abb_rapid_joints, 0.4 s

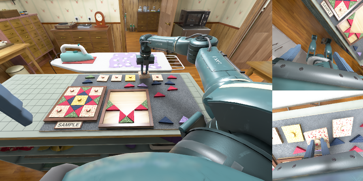R joints 95 50 -106 57 -81 82 34, 561 -444 79, 0 0 -100, -48 -88 0, 20. L joints 146 37 -101 120 -40 90 -101, 269 106 332, 0 0 -100, 0 -100 0, 110. Torso joints 396. Base. Head -35 43. Camera 97 -48 469, 60 -42 -68, -58 -82 0
T_ROB_R: MoveAbsJ [95.2,50.2,-105.5,57.1,-80.8,82.4,34.3], vmax, fine, tool0;
T_ROB_R: g_MoveTo 20.1;
T_ROB_L: MoveAbsJ [146.0,36.6,-100.5,120.0,-39.9,89.9,-100.9], vmax, fine, tool0;
T_ROB_L: g_MoveTo 110.0;
Set_torso [395.8];
Set_base [0.0,0.0,0.0];
Set_head [-35.2,43.0];

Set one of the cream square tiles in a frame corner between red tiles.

T_ROB_R: MoveAbsJ [101.2,61.0,-108.7,90.0,-83.3,84.0,58.1], vmax, fine, tool0;
T_ROB_R: g_MoveTo 16.3;
Set_head [-35.0,43.0];
